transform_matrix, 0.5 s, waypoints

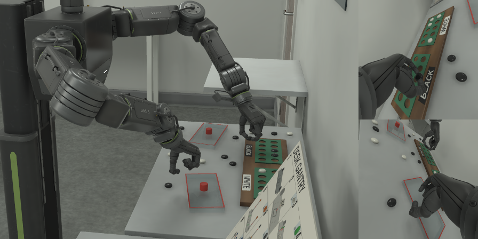R 400 -157 829, 0 0 -100, 71 71 0, 17, tips 14 19 91, 14 60 92, 5 37 62, -8 34 56, -18 33 50. L 568 110 831, -1 0 -100, -77 63 1, 9, tips 15 -24 90, 15 -53 92, 5 -38 53, -8 -35 48, -18 -34 43. Base. Camera 588 -1481 1456, -14 93 -33, 99 16 1
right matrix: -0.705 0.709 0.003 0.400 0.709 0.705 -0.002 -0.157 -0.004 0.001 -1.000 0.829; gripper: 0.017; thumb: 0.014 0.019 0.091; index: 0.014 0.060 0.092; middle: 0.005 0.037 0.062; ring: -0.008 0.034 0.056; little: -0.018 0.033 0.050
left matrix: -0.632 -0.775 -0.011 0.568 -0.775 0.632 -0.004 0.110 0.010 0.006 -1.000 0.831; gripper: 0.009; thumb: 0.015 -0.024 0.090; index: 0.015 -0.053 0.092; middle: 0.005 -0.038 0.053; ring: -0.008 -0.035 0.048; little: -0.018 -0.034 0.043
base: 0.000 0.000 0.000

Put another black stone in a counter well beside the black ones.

right matrix: -0.771 0.636 -0.004 0.357 0.636 0.771 0.001 -0.150 0.004 -0.002 -1.000 0.807; gripper: 0.016; thumb: 0.013 0.019 0.091; index: 0.014 0.059 0.091; ring: -0.008 0.034 0.055; little: -0.017 0.033 0.050
left matrix: -0.491 -0.871 -0.005 0.608 -0.871 0.491 0.004 0.115 -0.001 0.007 -1.000 0.816; gripper: 0.000; thumb: 0.015 -0.029 0.088; index: 0.016 -0.047 0.089; ring: -0.009 -0.034 0.048
